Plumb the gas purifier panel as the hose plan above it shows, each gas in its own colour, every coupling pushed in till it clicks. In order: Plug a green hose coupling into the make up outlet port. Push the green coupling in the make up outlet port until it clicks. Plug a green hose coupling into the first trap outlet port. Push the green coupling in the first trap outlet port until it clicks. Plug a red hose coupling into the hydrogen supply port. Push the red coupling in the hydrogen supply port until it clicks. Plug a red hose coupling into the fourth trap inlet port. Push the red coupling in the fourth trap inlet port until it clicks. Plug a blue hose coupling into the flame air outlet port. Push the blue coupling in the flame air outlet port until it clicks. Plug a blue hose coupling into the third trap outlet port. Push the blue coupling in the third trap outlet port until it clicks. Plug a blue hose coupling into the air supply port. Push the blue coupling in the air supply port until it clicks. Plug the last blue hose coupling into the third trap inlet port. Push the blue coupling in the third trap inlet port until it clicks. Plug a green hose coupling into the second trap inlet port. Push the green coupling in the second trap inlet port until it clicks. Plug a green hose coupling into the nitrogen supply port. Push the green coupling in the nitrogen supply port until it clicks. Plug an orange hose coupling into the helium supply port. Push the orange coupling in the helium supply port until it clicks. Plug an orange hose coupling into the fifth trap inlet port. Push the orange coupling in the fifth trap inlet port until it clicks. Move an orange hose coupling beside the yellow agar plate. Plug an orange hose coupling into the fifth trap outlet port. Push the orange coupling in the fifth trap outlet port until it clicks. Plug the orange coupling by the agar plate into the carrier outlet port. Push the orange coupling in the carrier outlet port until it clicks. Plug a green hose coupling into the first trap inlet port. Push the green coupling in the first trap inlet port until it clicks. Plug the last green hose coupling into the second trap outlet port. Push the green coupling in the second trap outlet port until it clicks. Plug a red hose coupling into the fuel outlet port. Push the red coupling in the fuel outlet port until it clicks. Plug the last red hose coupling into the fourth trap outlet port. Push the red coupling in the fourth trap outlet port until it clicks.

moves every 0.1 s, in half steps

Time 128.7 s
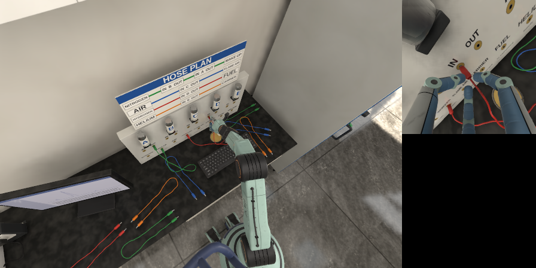C562 R521761414467560573548577459019t500484646i516509646m484508646e547665304

Rt500503501i497499501
Rt500505500i495498500m504498500
Rt500505500i495497500m505498500
Rt500505500i495497500m505498500
Rt500505500i495497500m505497500
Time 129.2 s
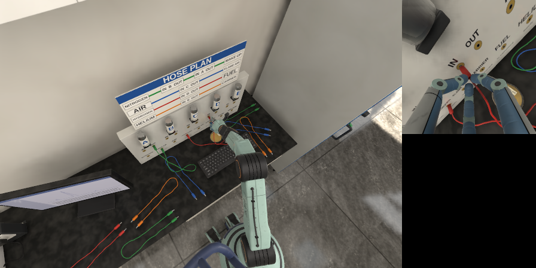C562 R521760414467560573548577459006t500490647i510506647m490506647e547665304

Rt500505500i495497500m505497500
Rt500505500i495497500m505497500
Rt500502499i496498498m503498498
R500500502t500509496i489493494m510494494
R494498508t500515492i482489488m517490489
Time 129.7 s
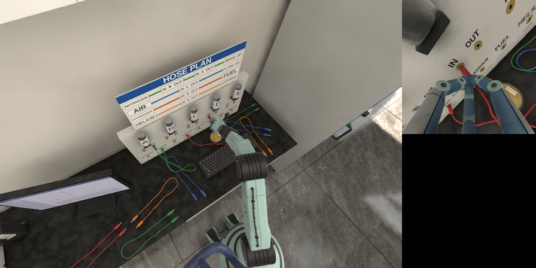C562 R521760414467560573548577458000t500494647i506504648m493504647e547665304

R490494514t500519489i477486483m522487484
R486492518500500500500i478486483
R484492520t500516490
R482494524t500512493i483487488m516488489
R480496526t500507496i488490492m511490493
